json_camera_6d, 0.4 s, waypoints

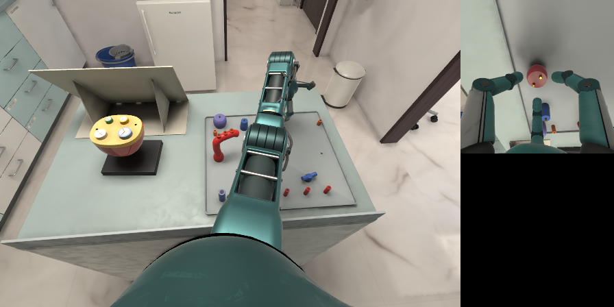R 175 -155 817, 0 58 81, -53 69 -50, 57, tips 0 -37 152, 32 18 152, -32 19 152. Base. Head -5 54. Camera 1506, 0 -58 -81
{"arm": {"position": [0.175, -0.155, 0.817], "rotation": [0.851, 0.428, -0.305, -0.525, 0.691, -0.496], "gripper": 0.057, "thumb": [0.000, -0.037, 0.152], "index": [0.032, 0.018, 0.152], "middle": [-0.032, 0.019, 0.152]}, "base": [0.000, 0.000, 0.000], "head": [-0.086, 0.951]}

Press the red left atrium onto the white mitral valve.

{"arm": {"position": [0.174, -0.133, 0.849], "rotation": [0.851, 0.425, -0.308, -0.525, 0.697, -0.488], "gripper": 0.057, "thumb": [0.000, -0.037, 0.152], "index": [0.032, 0.019, 0.152], "middle": [-0.032, 0.019, 0.152]}, "base": [0.000, 0.000, 0.000], "head": [-0.083, 0.951]}
